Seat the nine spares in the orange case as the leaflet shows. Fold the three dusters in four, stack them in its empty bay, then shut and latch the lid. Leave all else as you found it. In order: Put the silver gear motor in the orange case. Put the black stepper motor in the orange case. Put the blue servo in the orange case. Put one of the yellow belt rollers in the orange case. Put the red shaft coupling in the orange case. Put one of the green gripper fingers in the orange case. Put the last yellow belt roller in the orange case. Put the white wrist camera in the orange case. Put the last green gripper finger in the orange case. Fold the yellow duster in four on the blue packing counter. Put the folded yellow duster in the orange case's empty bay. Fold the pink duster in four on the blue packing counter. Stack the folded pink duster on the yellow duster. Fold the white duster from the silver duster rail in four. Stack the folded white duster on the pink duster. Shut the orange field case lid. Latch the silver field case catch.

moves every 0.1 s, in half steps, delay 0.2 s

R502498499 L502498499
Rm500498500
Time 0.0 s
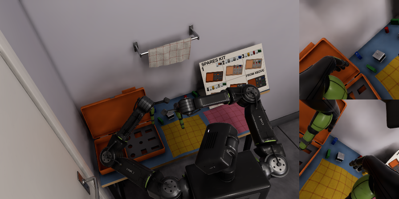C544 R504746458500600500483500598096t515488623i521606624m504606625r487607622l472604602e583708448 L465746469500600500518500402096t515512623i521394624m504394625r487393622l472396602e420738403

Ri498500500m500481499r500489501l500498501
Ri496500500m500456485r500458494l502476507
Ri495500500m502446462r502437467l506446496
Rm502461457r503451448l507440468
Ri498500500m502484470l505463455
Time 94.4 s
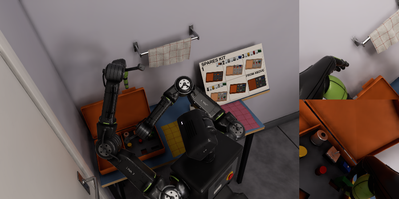C544 R460772458526595515471493595004t516533624i516557626m507545562r490543556l478542551e512703471 L445672467496594534511534407096t515512623i521394624m504394625r487393622l472396602e429696389

R502504499500500500500
hold
hold
hold
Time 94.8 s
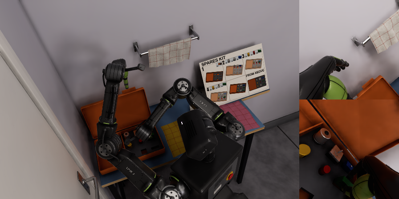C544 R460775458526595515471493595004t516533624i516557626m507545562r490543556l478542551e511708474 L445672467496594534511534407096t515512623i521394624m504394625r487393622l472396602e429696389

hold
hold
R504498500
R505498502
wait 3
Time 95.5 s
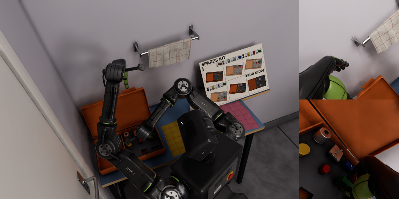C544 R460775459526595515471493595004t516533624i516557626m507545562r490543556l478542551e511708474 L446672467496594534511534407096t515512623i521394624m504394625r487393622l472396602e429696389

R502500499
R504502498499500503500e502490495
R504504498500500504500
R504502498
R504504498
R502504499
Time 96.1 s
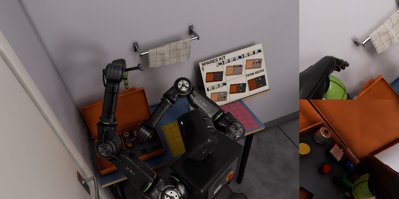C544 R460775458525596515471493595004t516533624i516557626m507545562r490543556l478542551e511707473 L446672467496594534511534407096t515512623i521394624m504394625r487393622l472396602e429696389

R502504499
R502506499
R502510499
R502510499
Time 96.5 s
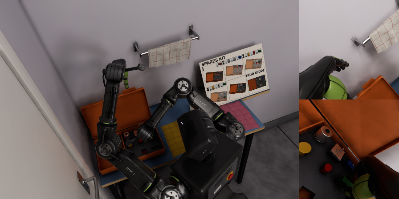C544 R461777458524596515471493595004t516533624i516557626m507545562r490543556l478542551e511707473 L445672467496594534511534407096t515512623i521394624m504394625r487393622l472396602e429696389

R502508499
R504504498
hold
hold
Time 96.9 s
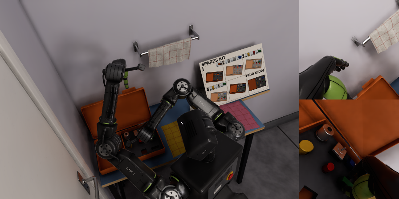C544 R460779458524596515471492595004t516533624i516557626m507545562r490543556l478542551e510709474 L445672467496594534511534407096t515512623i521394624m504394625r487393622l472396602e429696389

hold
Rt500505498i501494498
Rt500501500i500499500
Rt500498500i500502500
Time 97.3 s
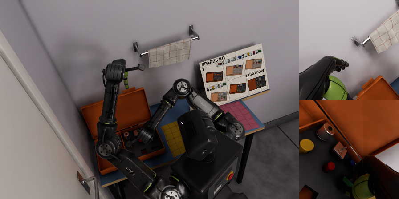C544 R461779458524596515471492595004t516533624i516557626m507545562r490543556l478542551e510709474 L446672467496594534511534407096t515512623i521394624m504394625r487393622l472396602e429696389

Rt500496500i499504500
Rt500491500i499512499m500500502r500499502l500499501
Rt500493500i499510499m500497504r500500504l501497503
Rt500499500i500506500m500499505r500499504l500499504
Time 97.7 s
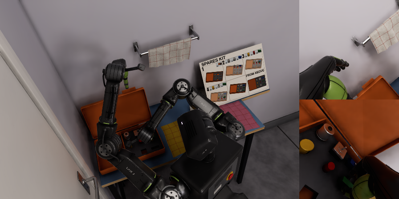C544 R461779458524596515471492595007t516530625i516559626m507545562r490543556l478542551e510709474 L445672467496594534511534407096t515512623i521394624m504394625r487393622l472396602e429696389

Ri500501500m500499507r500499503l500499503
Ri500499500r500497504l501499505
Rm500500505r500498504
Rr500499504l501500504
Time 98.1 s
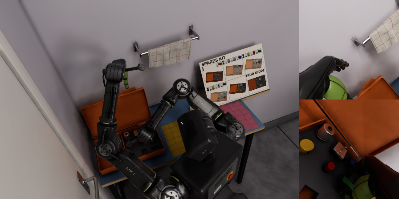C544 R461779458524596515471492595015t516526625i515568626m507543570r490542561l478540555e510709474 L445672467496594534511534407096t515512623i521394624m504394625r487393622l472396602e429696389

Rm500500502
Rm500500502l500500501
R502494499t499496500i500503500
R502486499
R503476501i500503500
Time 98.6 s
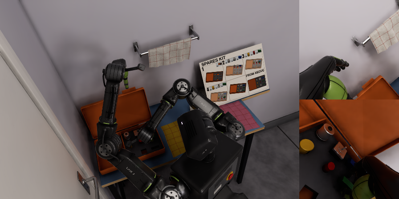C544 R461779458524596515471492595014t516526625i515568625m507543573r490540565l479539560e510709474 L445672467496594534511534407096t515512623i521394624m504394625r487393622l472396602e429696389

R503466501t500499500
R509462505498498501500
R522464510499494503500
R544472519499490503500
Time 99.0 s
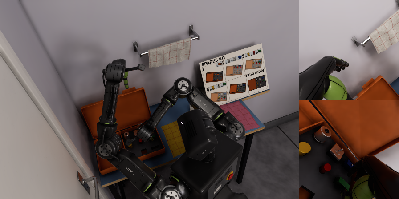C544 R461775458525596515471493595020t515522625i515571626m507543575r490540566l479539560e512707473 L445672467496594534511534407096t515512623i521394624m504394625r487393622l472396602e429696389

R565478531498484501500e573476543
R579484538496480502500
R585484540496478502500
R585486540498478501500
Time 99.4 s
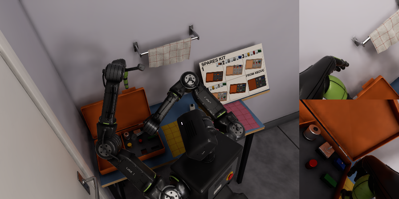C544 R469769462522596516463493593020t515522625i515571626m507543575r490540566l479539560e522702480 L445672467496594534511534407096t515512623i521394624m504394625r487393622l472396602e429696389

R584486543498478501500
R580490544496480502500
R578494550496482500500e631526530
R577498552497484499500e635534519
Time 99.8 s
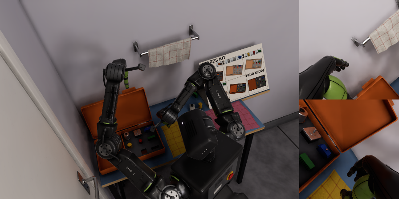C544 R487767472518597517449494586020t515522625i515571626m507543575r490540566l479539560e546702491 L446672468496594534511534407096t515512623i521394624m504394625r487393622l472396602e429696389

R576500555497484499500e637548511
R576500555497484499500
R576500555497484499500
R575500553497484499500
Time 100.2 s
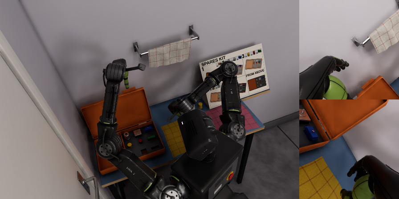C544 R503766483515597516438497578020t515522625i515571626m507543575r490540566l479539560e575710496 L446672468496594534511534407096t515512623i521394624m504394625r487393622l472396602e429696389

R575498553497484499500
R575498553497484499500
R574500554497484499500
R566506551497486499500
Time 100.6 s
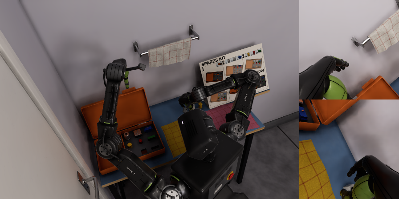C544 R519767495513598515428499570020t515522625i515571626m507543575r490540566l479539560e604727492 L446672468496594534511534407096t515512623i521394624m504394625r487393622l472396602e429696389

R553514544
R542520538502496499500
R536524534
R530522530
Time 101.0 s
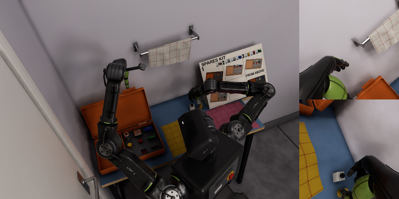C544 R532768505511598514422500563020t515522625i515571626m507543575r490540566l479539560e620742481 L446672468496594534511534407096t515512623i521394624m504394625r487393622l472396602e429696389

R522516523
R513510514
hold
hold
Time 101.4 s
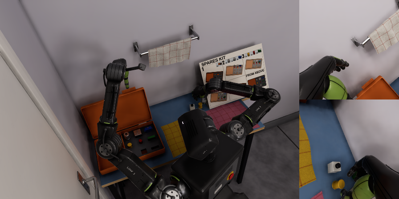C544 R539773512511598515421499562020t515522625i515571626m507543575r490540566l479539560e624747476 L446672468496594534511534407096t515512623i521394624m504394625r487393622l472396602e429696389

hold
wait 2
R495496498
hold
R496498497
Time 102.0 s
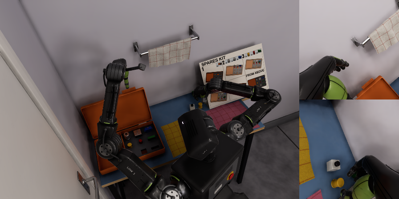C544 R540774513511598515422499562020t515522625i515571626m507543575r490540566l479539560e625748475 L446672468496594534511534407096t515512623i521394624m504394625r487393622l472396602e429696389

hold
hold
R499504498
R499510498497500499500
R498518496
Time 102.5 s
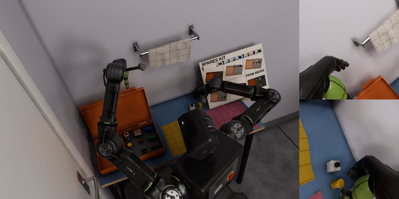C544 R539774513511598515422499562020t515522625i515571626m507543575r490540566l479539560e624747476 L446672468496594534511534407096t515512623i521394624m504394625r487393622l472396602e429696389

R498522496
R499520498e502512495
R499516498
R499512498500500500500
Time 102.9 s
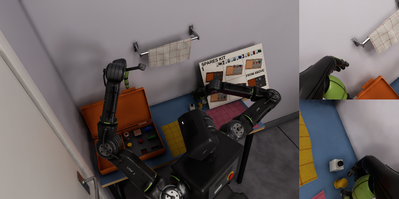C544 R539778513512598514422501562020t515522625i515571626m507543575r490540566l479539560e625748475 L446672468496594534511534407096t515512623i521394624m504394625r487393622l472396602e429696389

R499508498
hold
R499500498
hold
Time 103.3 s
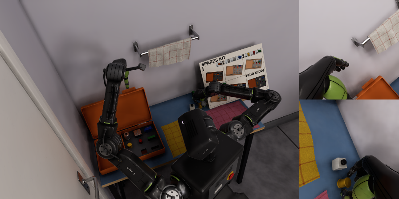C544 R539781513512598514422501562020t515522625i515571626m507543575r490540566l479539560e625749475 L446672468496594534511534407096t515512623i521394624m504394625r487393622l472396602e429696389

hold
Rt500506500i500495500
hold
Rt500506500i500494500
Rt500505500i500494500
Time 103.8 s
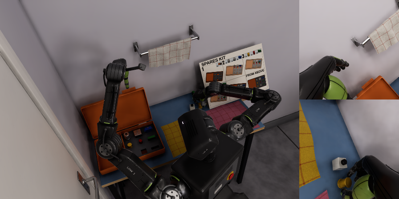C544 R539781513512598514422501562016t515525625i515569626m507543575r490540566l479539560e625749475 L446672468496594534511534407096t515512623i521394624m504394625r487393622l472396602e429696389

Rt500505500i500494500
Rt500501499i500498499
Rt500505498i501495498m500500499l500500499
Rt501509497i502491497m500500497r500500497l500500497
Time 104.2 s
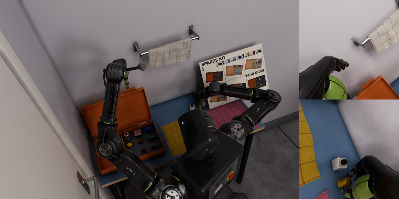C544 R539781513512598514422501562009t515530625i515564626m507543575r490540566l479539560e625749475 L446672468496594534511534407096t515512623i521394624m504394625r487393622l472396602e429696389

Rl501500497
Ri501492498m500500497r500500497
Rm500500497r500500497l501501497
Rt501508498m500500497
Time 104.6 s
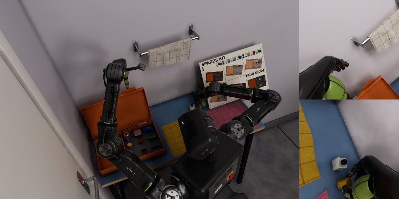C544 R539781513512598514422501562007t515531624i516562625m507543572r490540563l479539557e625749475 L446672468496594534511534407096t515512623i521394624m504394625r487393622l472396602e429696389

Ri501492498m500500497r500500497l500500498
R499496498t501509498m500500497r500501497l500500498
R499490498m500500497l500500498
R496484497m500500497r500501498l500501498
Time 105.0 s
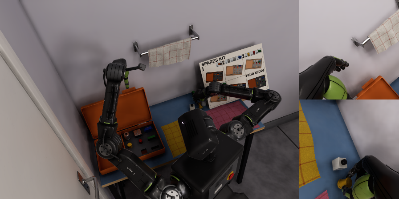C544 R539781513512598514422501562007t515531624i516562625m507544568r490540560l479540554e625749475 L446672468496594534511534407096t515512623i521394624m504394625r487393622l472396602e429696389

R496474495
R494466492m500501498r499501499l500501499
R488454479
R478444466
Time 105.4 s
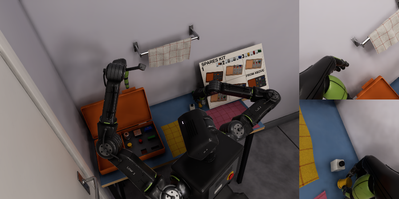C544 R539778512512598514422501562007t515531624i516563625m507544565r490541557l479540552e625748475 L446672468496594534511534407096t515512623i521394624m504394625r487393622l472396602e429696389

R461446454t501508498m500501499r500501499l500501499
R445456448
R431474446
R422486446
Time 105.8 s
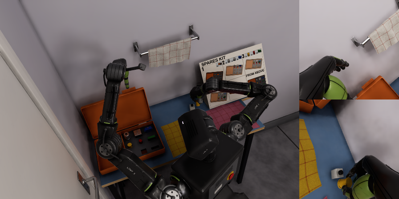C544 R533767505512598514422501562008t515531624i516562625m507545563r490542556l478542551e620742480 L446672468496594534511534407096t515512623i521394624m504394625r487393622l472396602e429696389

R417492446502498499500e422424545
R417492446e411420537
R419492445e403424530
R420492442
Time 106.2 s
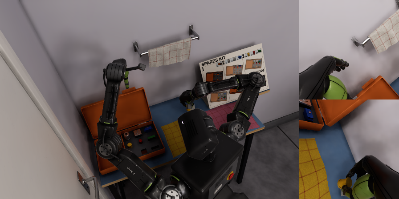C544 R519765495513598515421501562008t515531624i516562625m507546563r490542556l478542551e605728491 L446672468496594534511534407096t515512623i521394624m504394625r487393622l472396602e429696389

R422494437
R427496433
R429498432e391450498
R429498432e390452487
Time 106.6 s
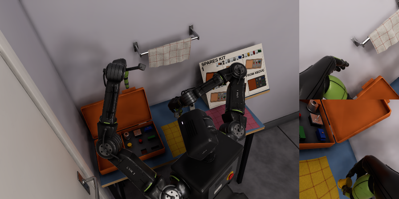C544 R500763481513598515421501562008t515531624i516562625m507546563r490542556l478542551e583712496 L446672468496594534511534407096t515512623i521394624m504394625r487393622l472396602e429696389

R430498431e394458481
R431498433e395468474
R429500434e397474469
R429500434
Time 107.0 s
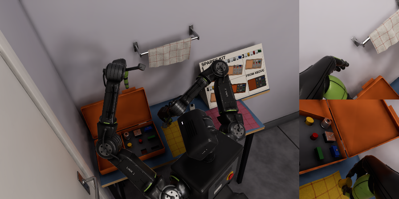C544 R485763467513598516421501562008t515531624i516562625m507546563r490542556l478542551e559702493 L446672468496594534511534407096t515512623i521394624m504394625r487393622l472396602e429696389

R427500437499500503500
R425500442
R424502445
R424504445e421500449
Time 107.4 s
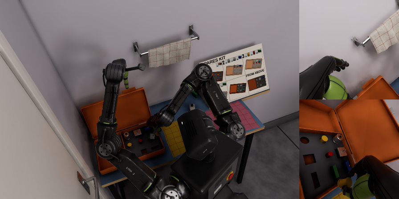C544 R471764455513598515422501562008t515531624i516562625m507546563r490542556l478542551e537698485 L446672468496594534511534407096t515512623i521394624m504394625r487393622l472396602e429696389

R422502446e425502444
R422502446e428512445
R424508451e428536459
R429512460e432558472
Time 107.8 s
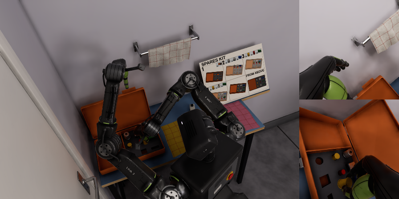C544 R452764442513598515422501562008t515531624i516562625m507546563r490542556l478542551e519698474 L446672467496594534511534407096t515512623i521394624m504394625r487393622l472396602e429696389

R439518473e441568483
R450524483e453568489
R471528489e471550494
R489530494e483540501
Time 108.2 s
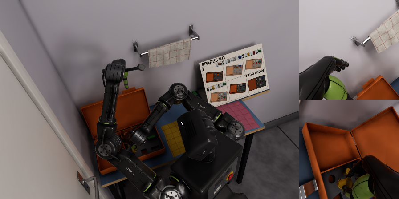C544 R438767435513598515422501562008t515531624i516562625m507546563r490542556l478542551e504709466 L445672467496594534511534407096t515512623i521394624m504394625r487393622l472396602e429696389

R499524498e489532505
R500516500e494524505
R502508499e497516504
R502502499
